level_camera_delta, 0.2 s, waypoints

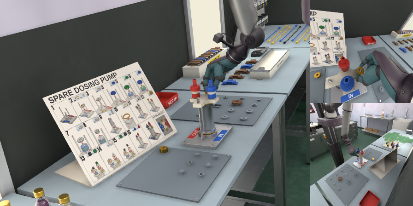R 134 407 1261, -43 89 -18, -38 0 92, 16, tips 15 24 124, 15 66 125, 6 45 62, -11 43 56, -22 42 51. Base. Camera 1369, -4 32 95, 99 13 0

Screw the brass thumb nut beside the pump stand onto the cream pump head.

R500500502499440501501t500499500i500502500m500499501r500500500l501499501 B499500500
